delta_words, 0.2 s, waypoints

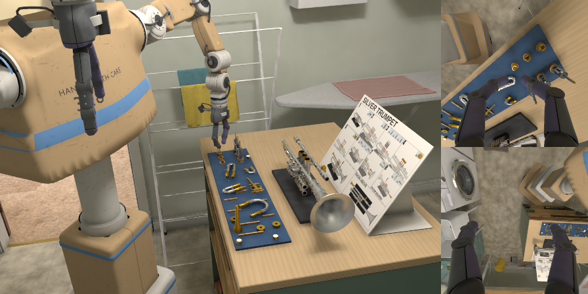R -199 215 597, 0 100 0, -17 0 99, 126, tips 0 -74 146, 0 74 147. L -38 686 1425, -1 100 0, 46 0 89, 21, tips 0 19 146, 0 -18 146. Base. Camera 784, -3 44 90, 100 6 0

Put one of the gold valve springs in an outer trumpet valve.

R right 0 tipaway 0 L left 1 down 12 ccw 1 close 1t500500500i500500500 B500500500
